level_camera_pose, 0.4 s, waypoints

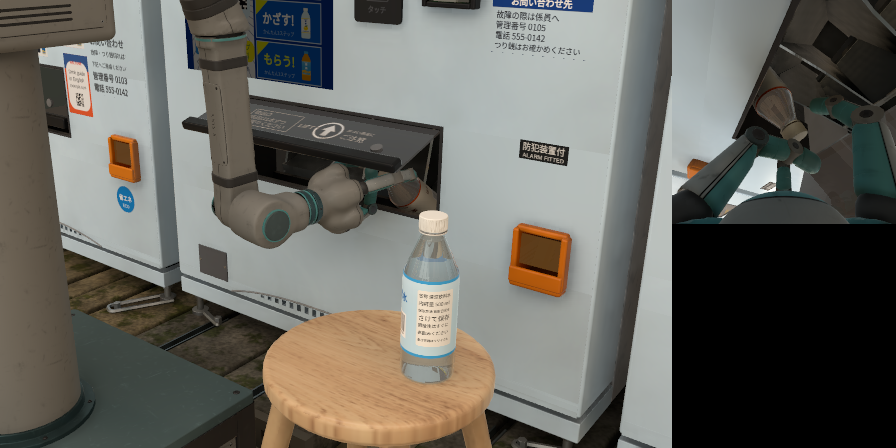R 98 426 1365, 76 0 65, 0 -100 0, 71, tips 0 35 123, 44 25 178, -44 25 178. Camera 553, 0 35 94, 100 0 0
R524607591576500565500400500071t500500500i500500500m500500500

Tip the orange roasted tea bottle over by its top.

R523607590575501566498400504074t500500501i502501500m498501500
